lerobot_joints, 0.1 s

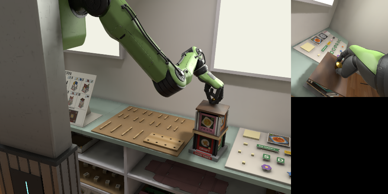R joints 9 38 93 -101 91, 437 -498 257, 5 -2 -100, -10 -100 1, 3, tips 14 37 123, 27 62 126, 5 49 122, -10 43 56. Torso joints 877. Base. Camera -694 -620 685, 87 34 -35, 37 -93 1
{"j1.pos": 8.5, "j2.pos": 38.1, "j3.pos": 92.8, "j4.pos": -100.6, "j5.pos": 90.9, "grip.pos": 3, "thumb_x.pos": 14.1, "thumb_y.pos": 37.3, "thumb_z.pos": 122.7, "index_x.pos": 26.6, "index_y.pos": 62.1, "index_z.pos": 126.0, "middle_x.pos": 4.6, "middle_y.pos": 49.1, "middle_z.pos": 121.9, "ring_x.pos": -10.0, "ring_y.pos": 43.5, "ring_z.pos": 56.0, "t1.pos": 876.9, "forward.pos": 0.0, "left.pos": 0.0, "turn_left.pos": 0.0}

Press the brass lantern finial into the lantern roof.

{"j1.pos": 8.6, "j2.pos": 38.0, "j3.pos": 92.6, "j4.pos": -100.5, "j5.pos": 90.9, "grip.pos": 0, "thumb_x.pos": 20.0, "thumb_y.pos": 64.8, "thumb_z.pos": 110.2, "index_x.pos": 19.8, "index_y.pos": 37.5, "index_z.pos": 116.0, "middle_x.pos": 5.6, "middle_y.pos": 43.8, "middle_z.pos": 119.7, "ring_x.pos": -9.9, "ring_y.pos": 43.5, "ring_z.pos": 56.1, "t1.pos": 876.9, "forward.pos": 0.0, "left.pos": 0.0, "turn_left.pos": 0.0}
